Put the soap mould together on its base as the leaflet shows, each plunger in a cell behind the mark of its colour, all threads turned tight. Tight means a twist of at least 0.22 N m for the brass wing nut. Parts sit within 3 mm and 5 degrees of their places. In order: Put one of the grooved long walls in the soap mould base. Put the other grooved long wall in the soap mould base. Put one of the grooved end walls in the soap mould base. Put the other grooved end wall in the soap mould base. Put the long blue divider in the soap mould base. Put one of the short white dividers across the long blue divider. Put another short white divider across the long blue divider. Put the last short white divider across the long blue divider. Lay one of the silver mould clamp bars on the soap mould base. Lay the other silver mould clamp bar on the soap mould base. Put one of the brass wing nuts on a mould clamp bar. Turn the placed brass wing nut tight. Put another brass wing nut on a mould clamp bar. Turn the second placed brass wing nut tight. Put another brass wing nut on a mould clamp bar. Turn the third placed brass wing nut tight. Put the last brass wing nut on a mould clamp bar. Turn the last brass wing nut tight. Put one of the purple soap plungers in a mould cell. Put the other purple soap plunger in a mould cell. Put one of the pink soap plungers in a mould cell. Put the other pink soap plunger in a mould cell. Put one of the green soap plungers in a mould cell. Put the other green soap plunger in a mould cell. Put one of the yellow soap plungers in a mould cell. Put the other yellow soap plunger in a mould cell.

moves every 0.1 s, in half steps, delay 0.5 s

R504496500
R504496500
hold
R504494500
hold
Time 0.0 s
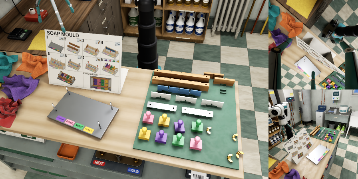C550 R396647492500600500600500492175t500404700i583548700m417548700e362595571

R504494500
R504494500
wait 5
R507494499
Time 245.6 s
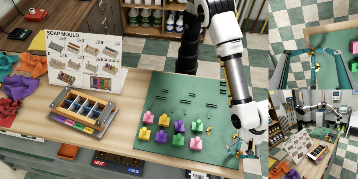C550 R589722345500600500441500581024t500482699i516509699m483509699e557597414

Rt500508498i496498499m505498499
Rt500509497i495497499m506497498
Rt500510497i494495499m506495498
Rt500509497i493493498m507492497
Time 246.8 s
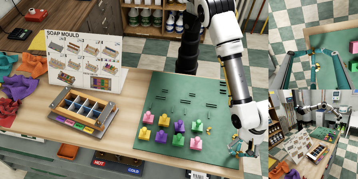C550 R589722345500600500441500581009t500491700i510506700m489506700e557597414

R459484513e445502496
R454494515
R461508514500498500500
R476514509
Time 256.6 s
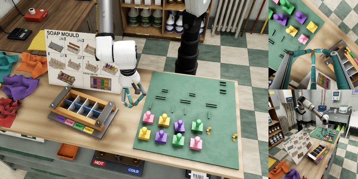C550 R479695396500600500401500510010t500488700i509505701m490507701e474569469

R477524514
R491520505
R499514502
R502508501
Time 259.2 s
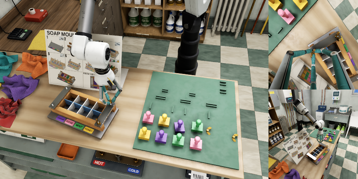C550 R456704407500600500400500497010t500488700i509505701m490507701e465577480

R504510502
R504496502
hold
hold
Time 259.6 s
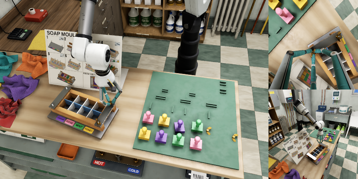C550 R456706407500600500400500497010t500488700i509505701m490507701e465578479

hold
hold
hold
Rt500501500i499499499m508492497
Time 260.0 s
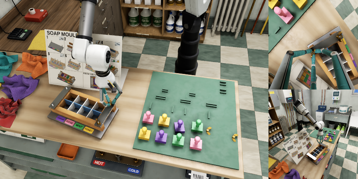C550 R456707407500600500400500497010t500488700i509505701m490507701e465578478

Rt500500499i499500500m504497499
Rt500500499i499500500m499500500
R504498502t500500499i500500499m499501500
Rt500499501i501500500m498501500
Rt500498501i502500500m498500500
Rt500496500i504502500m495501499
Rt500492499i509505499m491503498
Rt500488499i511506499m486506498
Rt500489500i510505499m490505499
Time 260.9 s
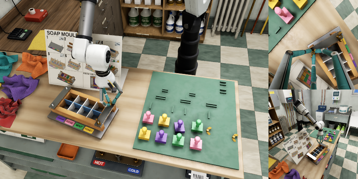C550 R456707407500600500400500497014t500486700i510507701m489509702e465578479

Rt500495500m496502500
hold
hold
R502496501
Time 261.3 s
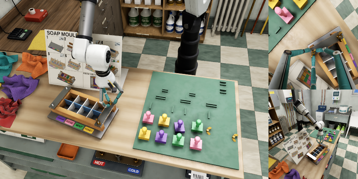C550 R456707407500600500400500497029t500479700i517510700m482511700e465578479

R503494503
R501490503
R499488502
R490490487
R480494470
R464498467
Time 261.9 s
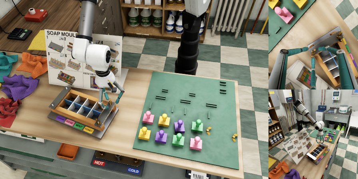C550 R456707407500600500400500497044t500472700i525514700m475514700e465578479

R449498478
R444498504
R447496527498500499500
R467498547
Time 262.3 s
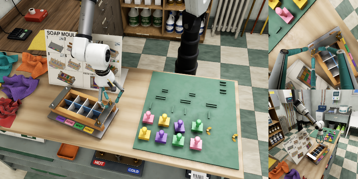C550 R455706407500600500400500497044t500472700i525514700m475514700e465578479

R492498558t500504499
R521498553t500505499
R542498540
R553500514t500501500
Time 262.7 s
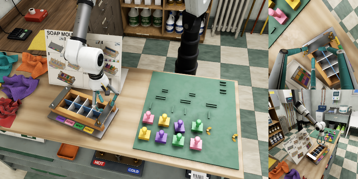C550 R449706403500600500400500496046t500469700i525514700m475514700e463581477

R554498482t500497500
R536498457t500495501
R512498446t500493501
R484498452t500494501
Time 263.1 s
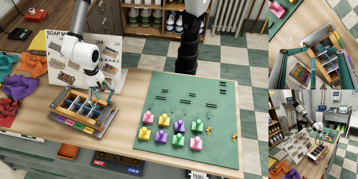C550 R445706409501600499400501497043t500473699i525514700m475514700e462580483

R461500464t500496501
R451500492
R453500519
R470498544t500505499
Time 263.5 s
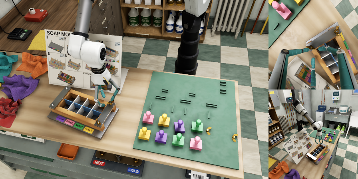C550 R452706409500600500400500497041t500476698i525514700m475514700e464578481

R491498555t500506499
R518498554t500507499
R543498543t500506499
R553498519
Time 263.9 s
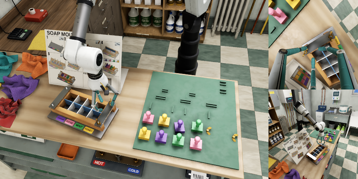C550 R448706403501600500400501496048t500466700i525514700m475514700e463582477

R557498485
R539498460t500495501
R517498446t500493501
R487498451t500493501
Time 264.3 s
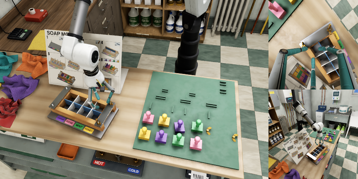C550 R445706408501600499400501497044t500472699i525514700m475514700e462580482

R465498461t500494501
R451498487
R450498515t500502500
R465498539t500505500
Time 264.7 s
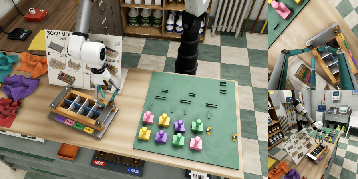C550 R452706409500600500400500497041t500477698i525514700m475514700e464578481

R487498555t500507499
R515498555t500508499
R539498545t500506499
R554500521
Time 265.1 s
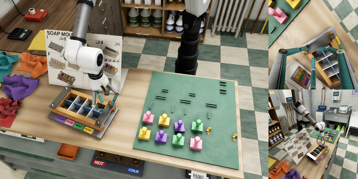C550 R448706403501600500400501496048t500466700i525514700m475514700e463582477

R557498490
R542498464t500495501
R521498448t500494501
R492498448t500493501
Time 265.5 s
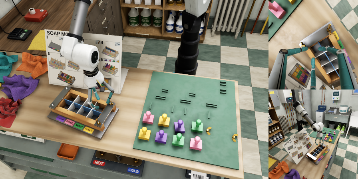C550 R445706408501600499400501497044t500472700i525514700m475514700e462580482

R469498456t500494501
R453498482
R448498510
R462498538t500504499
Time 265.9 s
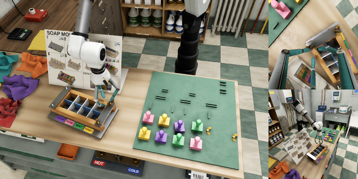C550 R452707410500600500400500497041t500477699i525514700m475514700e464578481

R483498554t500506499
R511498555t500508499
R536498548
R552498527t500504499
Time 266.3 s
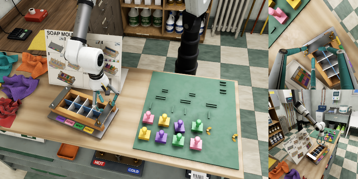C550 R449707403501600500400501496048t500467700i525514700m475514700e463582477

R559498495t500499500
R545498467t500496501
R524498449t500494501
R494498449t500493501
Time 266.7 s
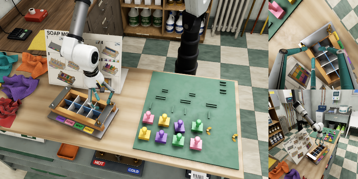C550 R445707408501600499400501497045t500471700i525514700m475514700e462581481

R473498458t500493501
R476498474
R495500491t500501500
R515500506t500504500
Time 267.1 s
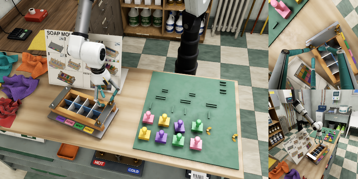C550 R452707410500600500400500497040t500478698i525514700m475514700e464578481

R524500515t500505500
R522498519
hold
hold
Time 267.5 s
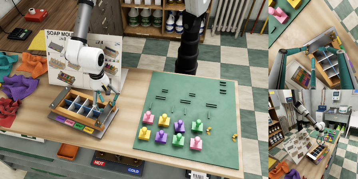C550 R450707403501600500400501496048t500467700i525514700m475514700e464582477

hold
hold
R504498502t500506500i496498500m505497500
R506498502t500511500i491495500m509495500
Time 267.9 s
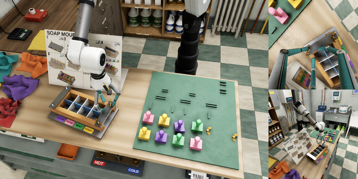C550 R452707405500600500400500497044t500471700i525514700m475514700e464580477

R507498503t500504499i496498499m504498499
R508500501t500509497i488493496m512493496
R510500502t500516494i481489492m519489492
R510500502t500519493i478487491m522487491
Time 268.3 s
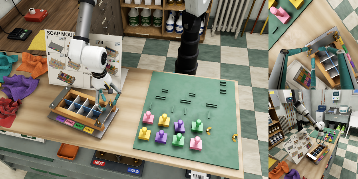C550 R452707405500600500400500497044t500472700i525514700m475514700e464580478

R509498504t500516495i486492495m514492495
R507498503500506500500t500512497i492497498m509494497
R505498504500542500500t500510498i493498499m507494498
R501498507500582500500t500507499i496499500m504495499
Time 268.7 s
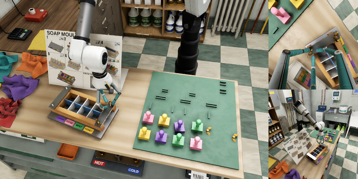C550 R453708405500600500400500497018t500482698i512507697m488507697e464580478

R499498508500614500500t500503499i500501501m499497500
R498498510500628500500t500501500i502503501m496498501
R498498510500634500500t500499500i503504501m493499502
R499498513500638500500t500498501i504504502m491500503
